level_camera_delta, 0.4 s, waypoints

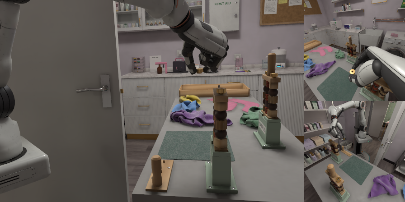R 148 70 809, -4 79 62, 99 -2 10, 8, tips 21 46 176, 23 86 178, 9 64 89, -14 60 79, -31 60 72. Base. Camera 1187, -1 20 98, 100 5 0

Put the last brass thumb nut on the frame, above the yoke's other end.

R535500425499499500492t501511497i501490497m500500500r500500500l501500500 B499500500
